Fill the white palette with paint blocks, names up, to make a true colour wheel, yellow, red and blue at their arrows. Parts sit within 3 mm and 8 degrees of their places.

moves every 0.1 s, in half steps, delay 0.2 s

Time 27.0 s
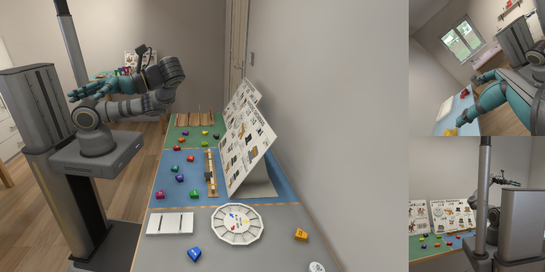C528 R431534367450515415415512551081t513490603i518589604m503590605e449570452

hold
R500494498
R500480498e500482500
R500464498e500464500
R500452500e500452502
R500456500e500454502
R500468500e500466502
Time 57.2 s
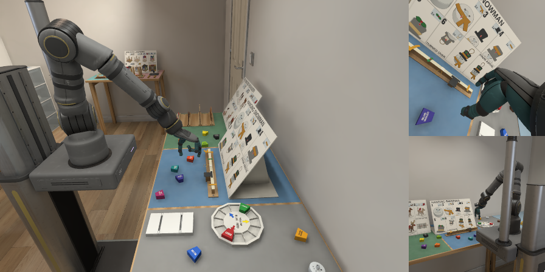C528 R482609425496600498599504491037t512505605i513573605m505536562e405505407

R443494584472472501500
R438498605462464500500
R446500616457462499500
R457508619457460497500
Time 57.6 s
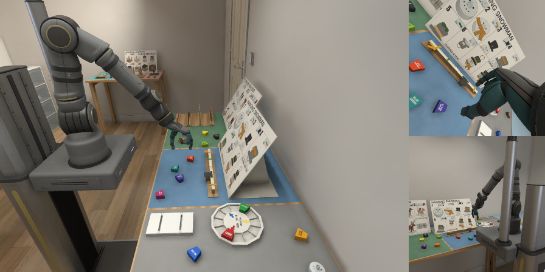C528 R473608437497599483600504504037t512505605i513573605m505536562e401503417

R466516625457458497500
R473526632455456497500
R482536639457454499500
R487544644462452500500e487564616
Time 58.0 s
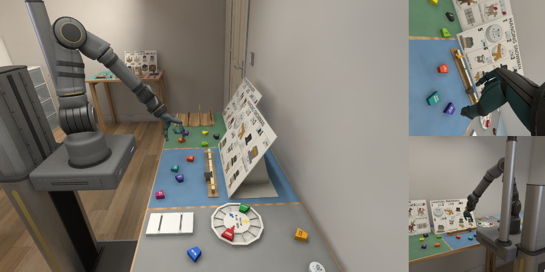C528 R466609458507590457596506527037t512505605i513573605m505536562e393507443

R494546647470450501500e496566598
R496546649480450501500e503566583
R500544648490452502500e511560565
R500540648500452502500e513556555
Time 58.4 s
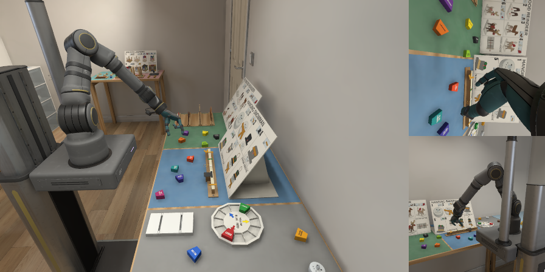C528 R464616483522578441585515551037t512505605i513573605m505536562e391519462

R500536648511454502500e514552546
R500534648519456503500e513552540
R498532646525456502500e508552537
R496532638529458501500e504556536
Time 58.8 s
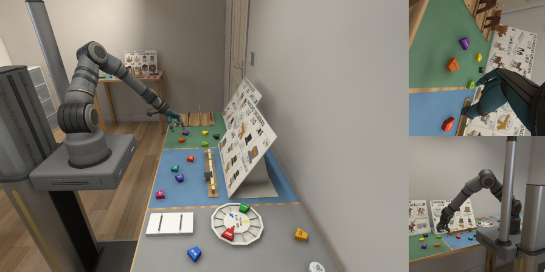C528 R464624509536578449567516572037t512505605i513573605m505536562e394529471

R496532622529462501500e498558535
R500530597524470500500
R504526562516478499500
R507520533510486498500
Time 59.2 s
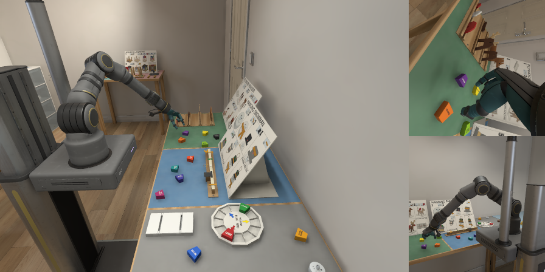C528 R464631533544584470548506587037t512505605i513573605m505536562e395539477

R508508513506492499500
hold
hold
hold
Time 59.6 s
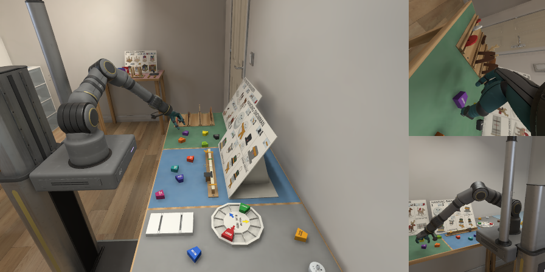C528 R464634540547586478541501591037t512505605i513573605m505536562e394543479

hold
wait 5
R504498497
hold
hold
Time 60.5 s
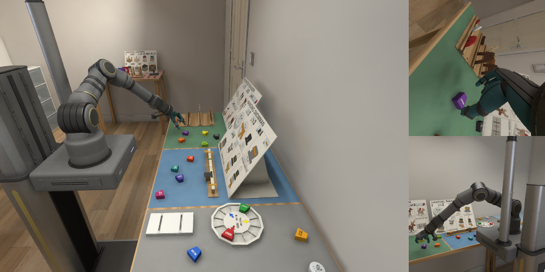C528 R464634540547586479541500591037t512505605i513573605m505536562e394543479

hold
R508510497500498500500t500501500i499498500
R515522493500496500500t500504500i499495500
R521534491i500495500
R522538488t500504500i500495500
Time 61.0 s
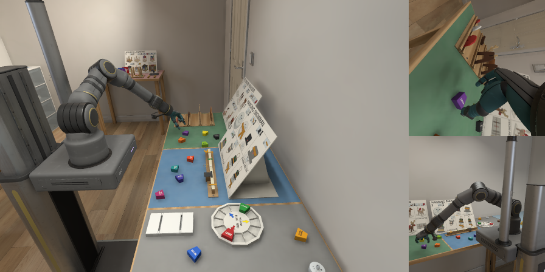C528 R465635540547586479540500592036t512505605i513572605m505536562e395544479

R522536488t500503500i500495500
R519530491t500504500i500495500
R513520494t500504500i500495500
R509512494t500504500i500495500
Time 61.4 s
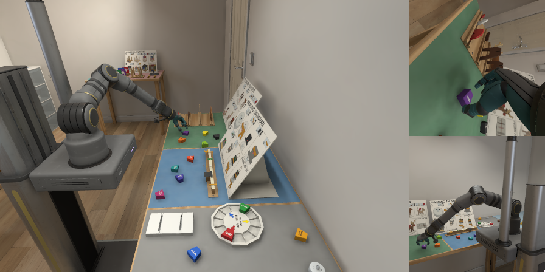C528 R469642538547586479539500592029t513510605i512565605m505536562e395550481

Rt500504500i500495500
Rt500504500i500494500
Rt500505500i500494500
Rt500505500i500494500
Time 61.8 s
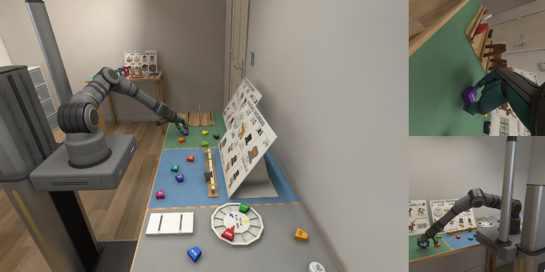C528 R470644538547586480539500592021t513515605i513560605m505536562e395552482

Rt500501500i500498500
R502496498t500506499i501493498m500500499
R502478498t501511497i502488496m500500497
R503458491t501515497i502486496
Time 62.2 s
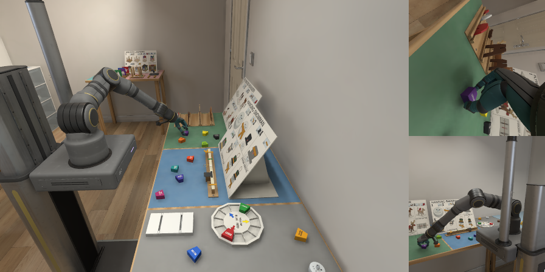C528 R470644538547586480539500592018t513516605i513557606m505536562e395552482

R508436462503504506500m500500497
R516428426506510511500t501516497i502486496m500500497
R524436389507514517500t501515497
R530454361505516519500m500500497e515420455
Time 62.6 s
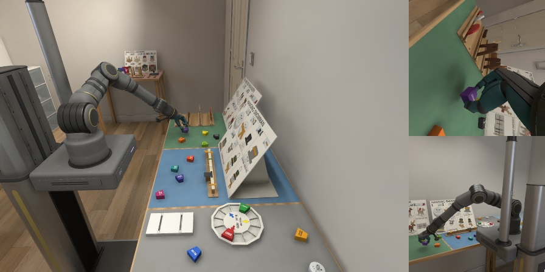C528 R471634532545587480541500591016t513517605i513556605m505537558e395542478

R534472348503518520500e529428453
R537482342501520520500
R539488342499522518500m500500498
R541490343497524517500
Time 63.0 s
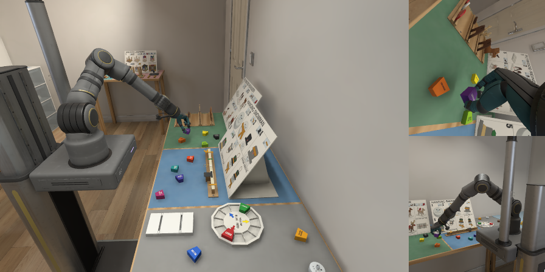C528 R477628508533592479550502587016t513517605i513556605m505537556e398529471

R543488345492526515500
R543488345488528512500m500501498e565452428
R546486347483530507500e561458427
R544488351480530503500e555466428
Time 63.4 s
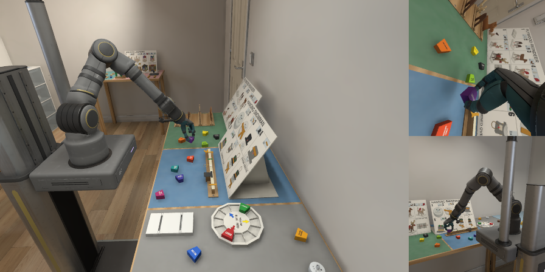C528 R483626481520594472562510578016t513517605i513556605m506537554e408521461

R545488355480530499500e546476436
R546488359479532495500e540484445
R544492359481534493500e536492458
R541496357480534491500e538498459
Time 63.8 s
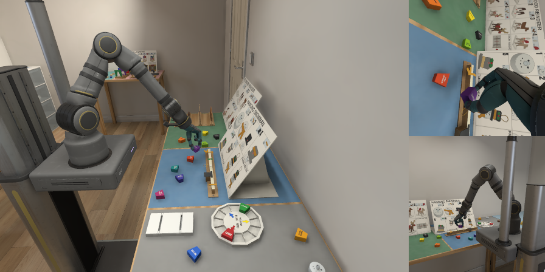C528 R491624455514590458575518564017t513517605i513556605m506538553e417516449

R541500355484534486500e543500450
R541502353487536484500e547502444
R540506351491536483500
R538508350495536483500
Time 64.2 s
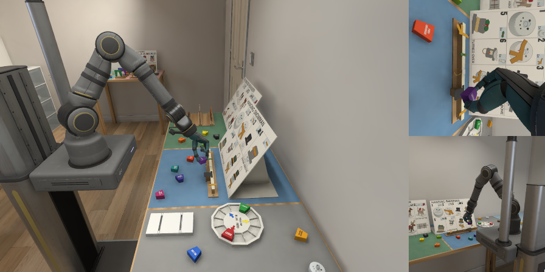C528 R498624429509584447588518544017t513517605i513556605m506538553e424516441

R536512348499536484500
R534518347503536483500
R532524349506536485500
R530530351508536487500
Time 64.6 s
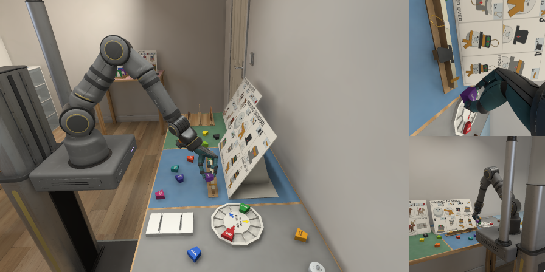C528 R504626403505583444597510523017t513517605i513556605m506538553e433519429

R527536368508532489500
R523540391509528490500
R514538427505520493500
R508532460503514495500
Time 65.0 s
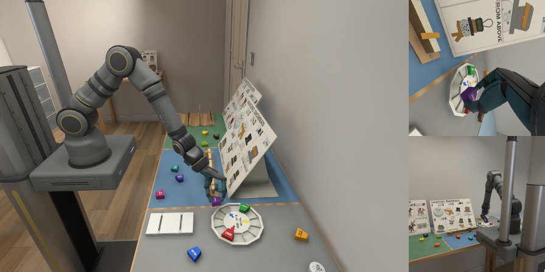C528 R509632379500585448600502503017t513517605i513556605m506538553e442525417

R503520483
hold
R500502498
hold
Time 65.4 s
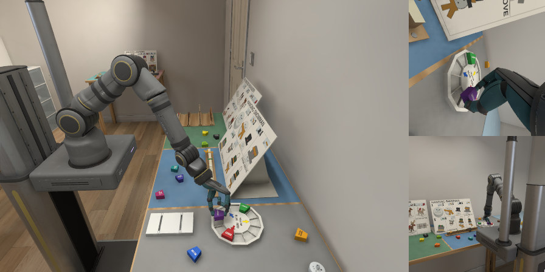C528 R510636374498586449600500497017t513517605i513556605m506538553e445529414

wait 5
R500500500
hold
hold
R498506498496496501500
R498514498494492499500
R498522498494492499500
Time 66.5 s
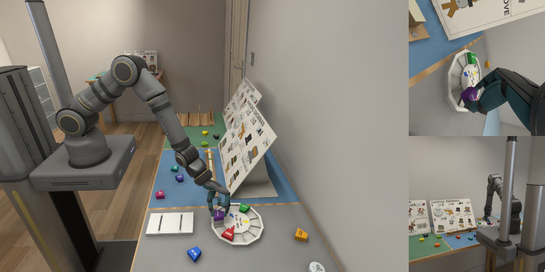C528 R510636374499586448600500498017t513517605i513556605m506538553e445530414

R498522498
R498522498
R500518500
R500514500500498500500e504510489
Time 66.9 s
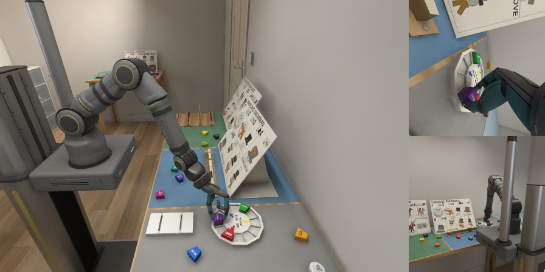C528 R510640374501584446600500501017t513517605i513556605m506538553e446532412

R500508500e502506489
R500504498e501502494
Re502502498
hold
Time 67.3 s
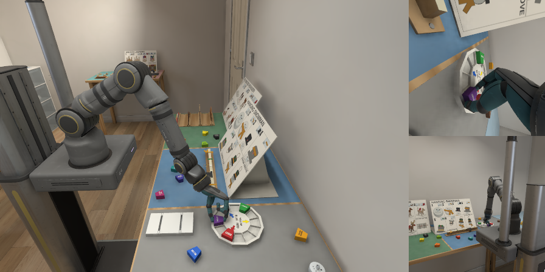C528 R510642374501584446600500502017t513517605i513556605m506538553e447533411

hold
R500500500t500507499i501493499
R500498500t501500500i500499500
Rt500499500i500501500
Rt500498500i500501500
